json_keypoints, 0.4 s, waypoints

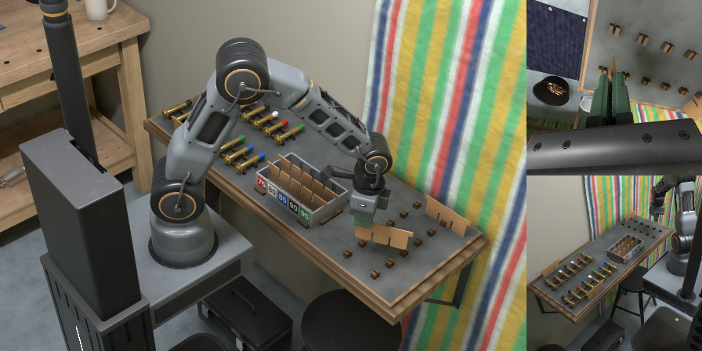R 383 -243 144, 0 0 -100, 87 49 0, 2. Base. Camera -513 -939 1216, 50 58 -65, 76 -65 1
{"arm": {"points": [383.3, -243.6, 264.3, 373.2, -248.8, 144.3, 392.6, -238.0, 144.3]}, "base": [0.0, 0.0, 0.000]}

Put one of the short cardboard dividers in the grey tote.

{"arm": {"points": [385.8, -167.8, 267.4, 379.7, -175.7, 147.4, 391.2, -159.3, 147.4]}}
